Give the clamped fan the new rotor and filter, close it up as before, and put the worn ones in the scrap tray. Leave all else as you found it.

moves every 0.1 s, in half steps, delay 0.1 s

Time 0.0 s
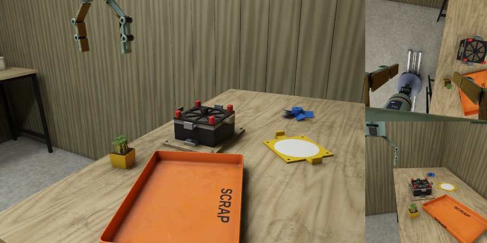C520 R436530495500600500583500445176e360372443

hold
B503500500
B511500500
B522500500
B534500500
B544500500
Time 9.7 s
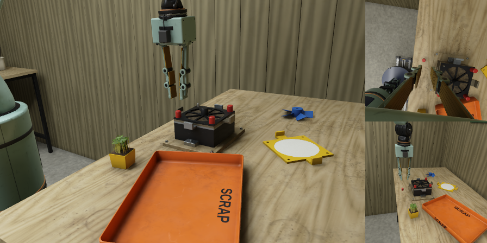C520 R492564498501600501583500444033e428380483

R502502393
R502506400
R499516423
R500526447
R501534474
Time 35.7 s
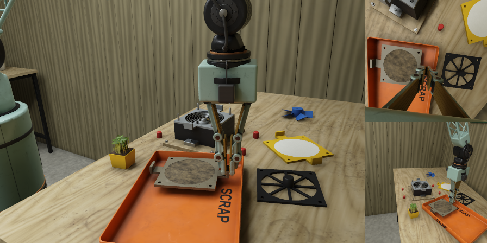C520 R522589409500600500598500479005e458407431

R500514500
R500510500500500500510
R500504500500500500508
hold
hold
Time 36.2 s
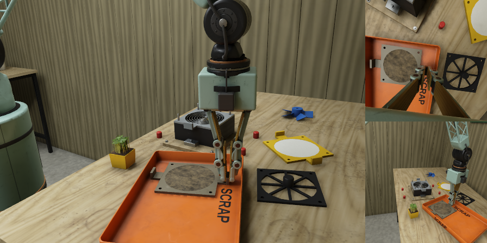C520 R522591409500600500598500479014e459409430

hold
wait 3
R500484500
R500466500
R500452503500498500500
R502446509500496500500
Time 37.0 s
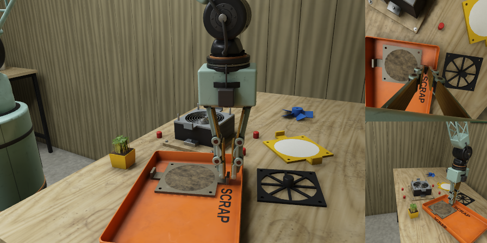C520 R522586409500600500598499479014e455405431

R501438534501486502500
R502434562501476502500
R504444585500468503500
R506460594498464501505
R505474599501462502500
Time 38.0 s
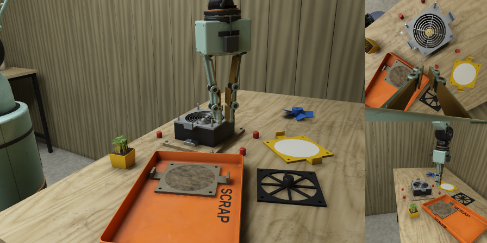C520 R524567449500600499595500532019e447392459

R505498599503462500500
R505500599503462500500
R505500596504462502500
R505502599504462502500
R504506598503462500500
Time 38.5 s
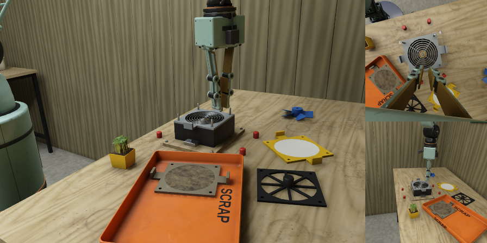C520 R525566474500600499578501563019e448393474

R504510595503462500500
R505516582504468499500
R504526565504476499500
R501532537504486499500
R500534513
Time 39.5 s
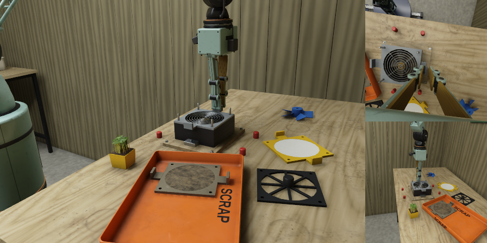C520 R526575496500600500556500583019e453398485

R500500500500500500481
hold
hold
hold
hold
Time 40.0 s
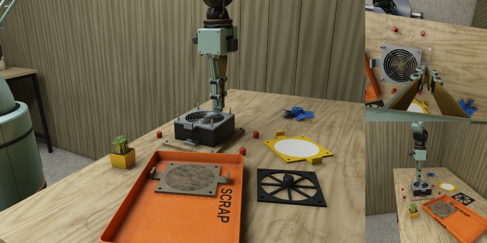C520 R526575496500600500556500583006e453398485

hold
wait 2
R500484500
R500466500
R500452500
R501454502500502500500
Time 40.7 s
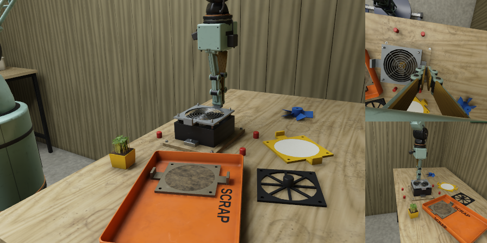C520 R526569496500600500556500583005e449395484

R508460507500512500500
R515470516498526501500
R530482530500546503500
R540490543500564503500
R545498546500572500500
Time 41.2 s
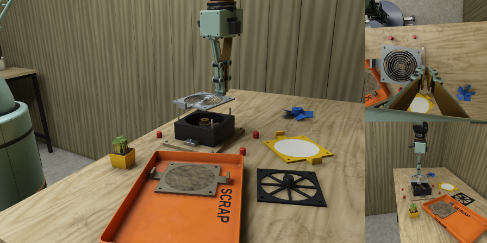C520 R532562502499600500579501561005e449395487

R545502546500574497500
R545504546500574497500
R545510546500574497500
R545526546500574497500
R542544546500570497500
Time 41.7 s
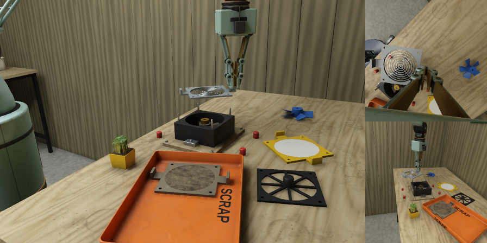C520 R543564514499600499600501497005e457403494

R537572539500562497500
R530592530500550497500
R519596518502530496500
R510582510502514496500
R501560502503506498500
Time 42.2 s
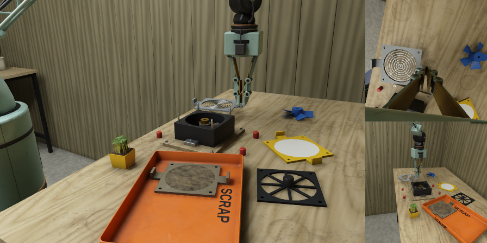C520 R550585521499600499592500460005e469418500

R500542500
R499524498
R500514500502498499513
R500506500
R500502500500500500500
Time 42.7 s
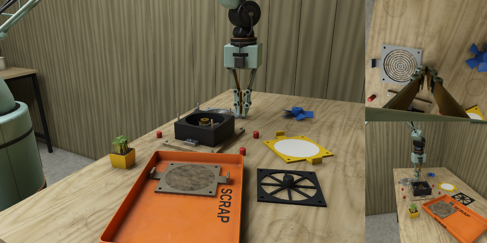C520 R550592521500600500591500459008e472422500

hold
hold
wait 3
R500484500
R499466498
R495442496500504500500
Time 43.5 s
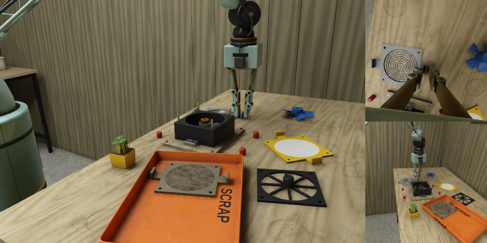C520 R550590521500600500591500459019e470420500

R489430488500510500500
R474420469500526500500
R458418449498544501521
R445432431500558503500
R435450421500568503500
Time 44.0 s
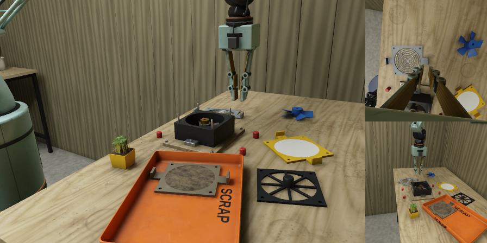C520 R544571513501600500579499439024e457404492

R429470416500572503500
R427480414500574503500
R429490413498576504500
R429498413498574504500
R430514418498572504500
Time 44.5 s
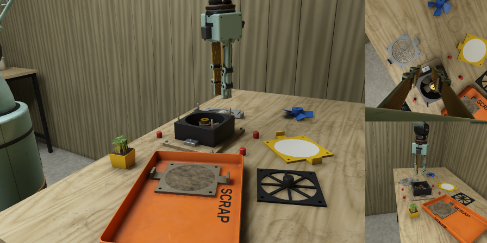C520 R525564492502600501525500403040e445391479

R438528424498566504500
R455548444498548504500
R471558465498528504500
R486556485498514504500
R495542494
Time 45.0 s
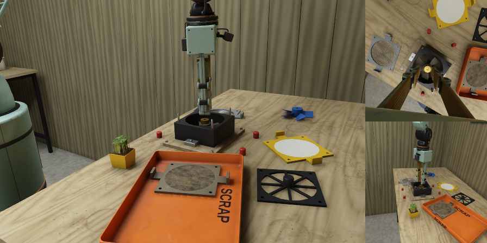C520 R513575477501600501481501402040e447393473

R500524500
R500514500497498500460
R500506500
R500502500
hold
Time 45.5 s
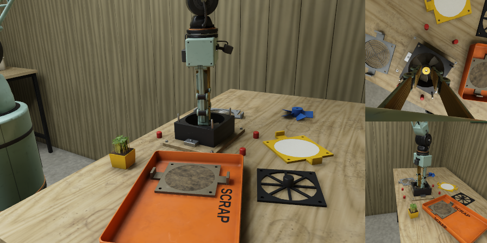C520 R513580477500600500480500402025e450395473

hold
hold
hold
hold
R500498500500484500500
R500494500500466500500
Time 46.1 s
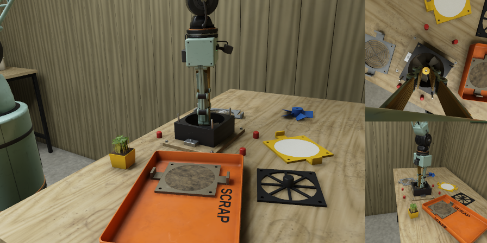C520 R513580477500600500484500401024e450395473

R500494500500442500500
R500494500500424500500
R500494500500418500500
R500494500500418500500
R500494500500416500500
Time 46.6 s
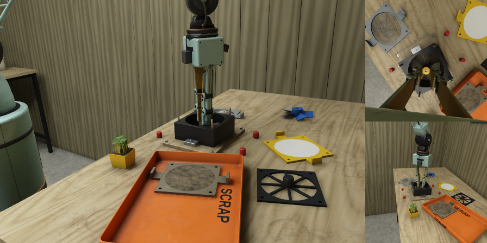C520 R513580477500600500547500412024e450395473

R501494502500416500500
R501494502500416500500
R500494500500418500500
R500494500500418500500
R498494501500416500500
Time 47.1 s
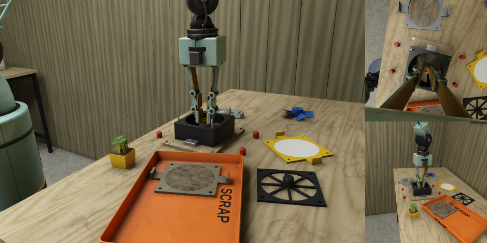C520 R513580477500600500595500469024e450395473

R500494503500416500500
R498494501500418500500
R498494501500418500500
R498494501500416500500
R498494501500416500500
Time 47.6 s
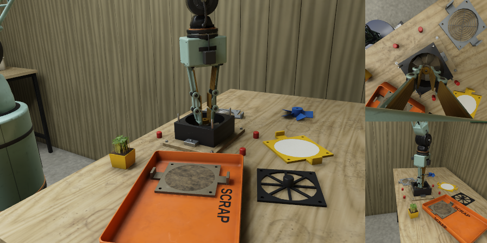C520 R513580477500600500590500543024e450395473

R498494501500416500500
R498494501500418500500
R498496501500418500500
R498496501500416500500
R498496501500422500500
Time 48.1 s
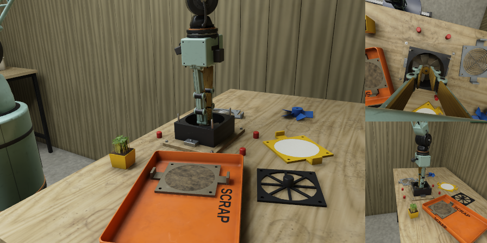C520 R513579477500600500535500594024e450395473

R498496501500450500500
hold
hold
hold
R498496501500502500510
R498496501500502500509
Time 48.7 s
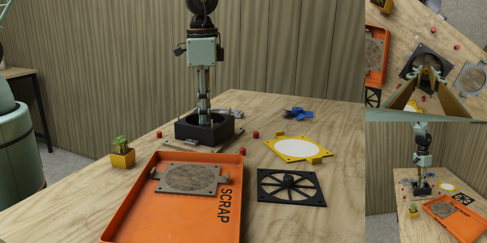C520 R513579477501600500513500599024e450395473

hold
hold
hold
hold
R500502500501508502500
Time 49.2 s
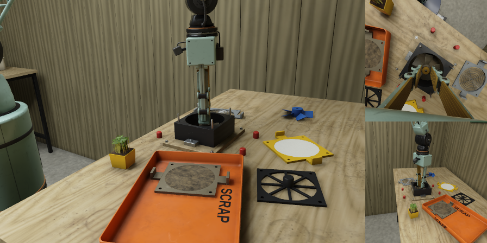C520 R513579477501600500514500599033e449394473

R500504500501524502500
R500504500500546500500
R499502498500566500500
R500500500500578500500
R500500500500582500500
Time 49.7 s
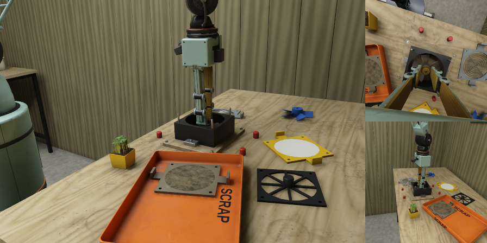C520 R513580477500600500556500583033e450395473

R500500500500584500500
R500500500500584500500
R500500500500582500500
R500500500500582500500
R500500500500582500500
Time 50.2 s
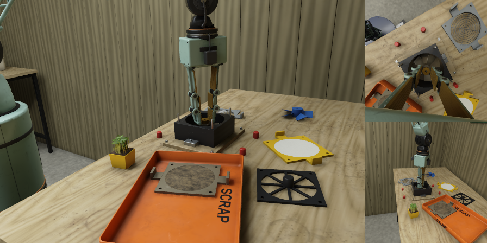C520 R513580477500600500598500521033e450395473

R500500500500584500500
R500500500500584500500
R500500500500582500500
R500500500500582500500
R500500500500582500500
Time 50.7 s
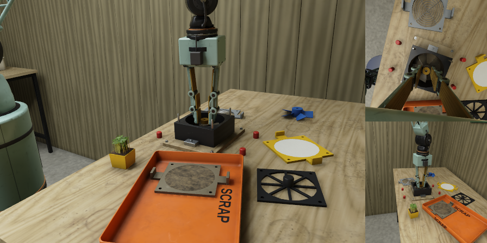C520 R513580477500600500585500447033e450395473

R500500500500582500500
R500500500501584502500
R500500500501582502500
R500500500500582500500
R500500500500582500500
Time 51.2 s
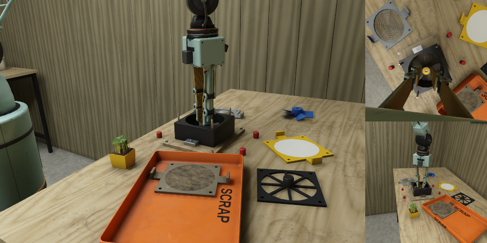C520 R513580477500600500526500403033e450395473

R500498500500584500500
R502500499500584500500
R500500500500582500500
R500500500500582500500
R500500500500582500500
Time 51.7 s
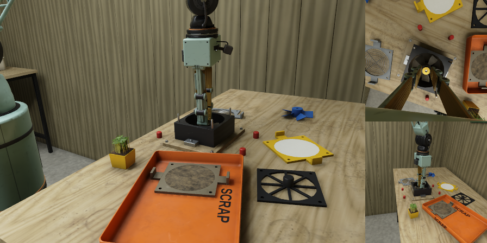C520 R513580477500600500452500412033e450395473

R498500501500582500500
R500500500500582500500
R500500500500584500500
R500500500500584500500
R500500500500582500500
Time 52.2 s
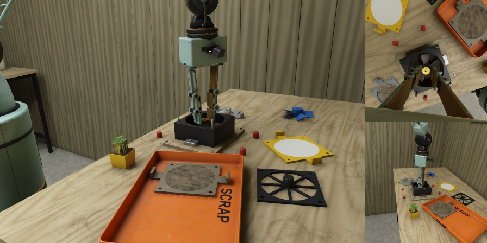C520 R513580477500600500404500470033e450395473

R500500500500582500500
R500500500500582500500
R500500500500582500500
R500500500500584500500
R500500500500584500500
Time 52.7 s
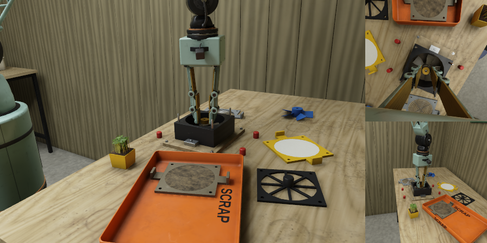C520 R513580477500600500410500545033e450395473

R500500500500582500500
R500500500500566500500
R500500500500536500500
hold
hold
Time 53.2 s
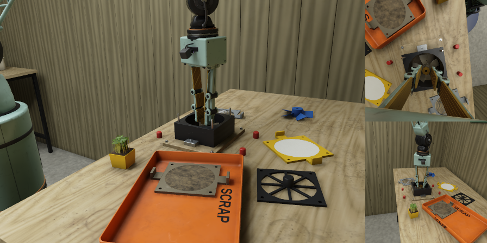C520 R513580477500600500440500580033e450395473

R500500500500498500467
hold
hold
hold
hold
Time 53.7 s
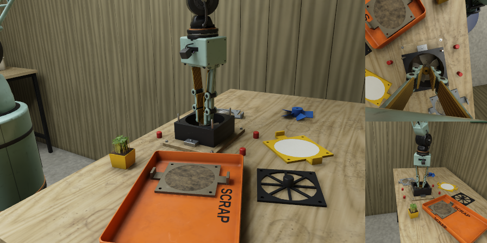C520 R513580477500600500440500580024e450395473

hold
R500500500500498500500
R500496500500486500500
R500494500500468500500
R500492500500446500500
R498492501500428500500
